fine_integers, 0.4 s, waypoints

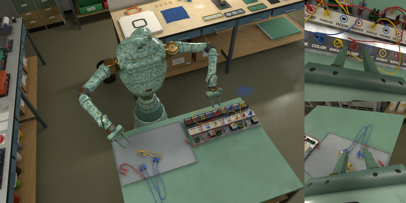R 659 -294 244, 66 48 -58, 58 -82 -1, 40. L 493 438 112, 57 -1 -82, -1 -100 1, 40. Base. Camera 1530 -258 1640, -63 12 -77, 30 95 -9
65869,-29415,24433,-24393,-7708,-12593,3981,49275,43763,11172,29886,-72,9360,4032,0,0,0

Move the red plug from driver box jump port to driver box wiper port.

65885,-29392,24431,-24394,-7710,-12589,3981,50552,43800,9618,29894,-77,9355,2232,2,-7,3
